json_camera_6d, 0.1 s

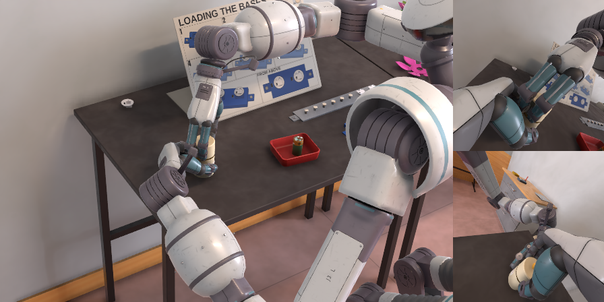R -52 -16 1863, -4 79 61, -33 57 -75, 51, tips 21 21 153, 30 94 154, 6 92 154. L -60 26 1890, 65 7 76, 64 48 -59, 47, tips 22 -26 153, 30 -92 155, 6 -94 154. Camera 1214, 4 -79 -61
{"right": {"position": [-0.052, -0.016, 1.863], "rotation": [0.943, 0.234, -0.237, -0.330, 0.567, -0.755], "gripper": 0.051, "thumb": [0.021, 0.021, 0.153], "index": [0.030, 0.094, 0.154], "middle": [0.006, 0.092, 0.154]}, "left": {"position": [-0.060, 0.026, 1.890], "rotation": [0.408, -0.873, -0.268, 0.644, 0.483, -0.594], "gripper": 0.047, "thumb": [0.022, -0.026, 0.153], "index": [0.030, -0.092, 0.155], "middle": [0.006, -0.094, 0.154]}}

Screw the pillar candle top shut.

{"right": {"position": [-0.052, -0.016, 1.863], "rotation": [0.942, 0.232, -0.243, -0.334, 0.569, -0.751], "gripper": 0.047, "thumb": [0.021, 0.025, 0.153], "index": [0.030, 0.091, 0.154], "middle": [0.006, 0.094, 0.154]}, "left": {"position": [-0.060, 0.026, 1.891], "rotation": [0.406, -0.874, -0.267, 0.644, 0.481, -0.595], "gripper": 0.032, "thumb": [0.025, -0.054, 0.146], "index": [0.029, -0.075, 0.151], "middle": [0.007, -0.085, 0.152]}}
